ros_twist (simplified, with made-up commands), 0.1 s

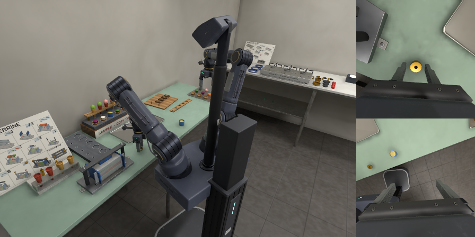R 387 -407 315, 0 0 -100, 0 -100 0, 110. L 411 142 22, -1 -1 -100, 66 -75 0, 50. Base. Camera -572 696 888, 65 -57 -50, -65 -76 3

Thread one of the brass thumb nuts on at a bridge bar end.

right_twist: {linear: {x: 0.000, y: 0.000, z: 0.000}, angular: {x: 0.00, y: 0.00, z: 0.00}}
right_gripper: {position: 0.110}
left_twist: {linear: {x: 0.002, y: 0.000, z: -0.018}, angular: {x: 0.00, y: 0.00, z: 0.00}}
left_gripper: {position: 0.050}
cmd_vel: {linear: {x: 0.000, y: 0.000}, angular: {z: 0.00}}
